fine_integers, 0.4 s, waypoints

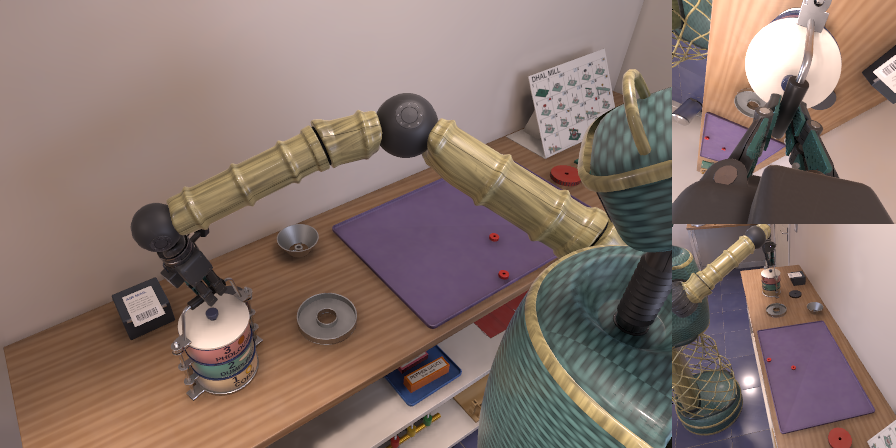R 721 299 266, 4 -30 -95, 99 15 0, 19. Base. Camera -46 583 1087, 59 -49 -65, -65 -76 -3
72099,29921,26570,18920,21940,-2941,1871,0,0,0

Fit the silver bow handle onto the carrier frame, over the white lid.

72210,30001,26432,18911,21933,-3000,0,-3,0,5
